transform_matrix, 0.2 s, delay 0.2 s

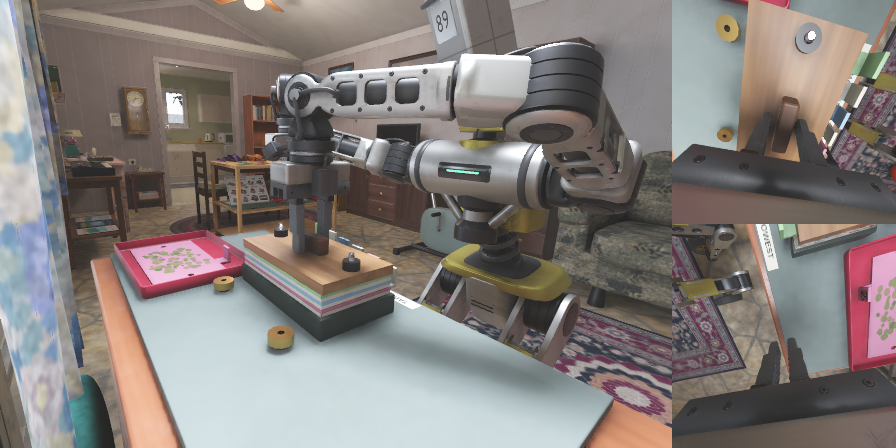R 358 -257 144, 0 0 -100, 100 0 0, 12. L 466 -22 102, 0 0 -100, -100 -1 0, 34. Base. Camera 745 400 255, -59 -77 -24, -79 61 2
right matrix: 0.000 1.000 -0.003 0.358 1.000 0.000 -0.002 -0.257 -0.002 -0.003 -1.000 0.144; gripper: 0.012
left matrix: 0.007 -1.000 -0.002 0.466 -1.000 -0.007 -0.002 -0.022 0.002 0.002 -1.000 0.102; gripper: 0.034
base: 0.000 0.000 0.000

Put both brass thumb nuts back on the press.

right matrix: 0.000 1.000 0.000 0.375 1.000 0.000 -0.002 -0.246 -0.002 0.000 -1.000 0.144; gripper: 0.042
left matrix: 0.006 -1.000 -0.005 0.467 -1.000 -0.006 -0.002 -0.021 0.002 0.005 -1.000 0.118
